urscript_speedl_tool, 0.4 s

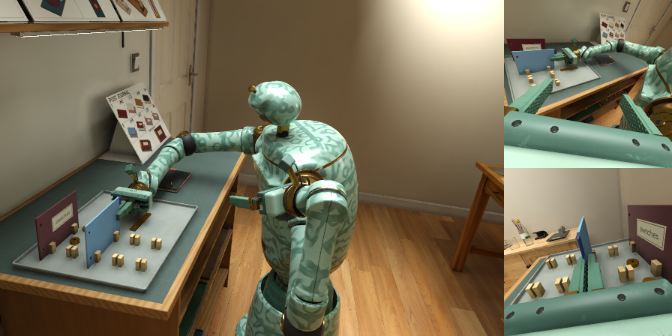R -318 559 960, -15 4 -99, -99 0 15, 3. L 48 387 815, -63 32 71, 75 -1 66, 110. Base. Camera 632, 4 37 93, 99 -11 0

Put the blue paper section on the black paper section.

speedl(in_tool([0.033, 0.000, -0.001, 0.00, 0.00, 0.00]), a=5) # right
rq_move(255) # right
speedl(in_tool([0.000, 0.000, 0.000, 0.00, 0.00, 0.00]), a=5) # left
rq_move(0) # left
set_base([0.000, 0.000, 0.000])
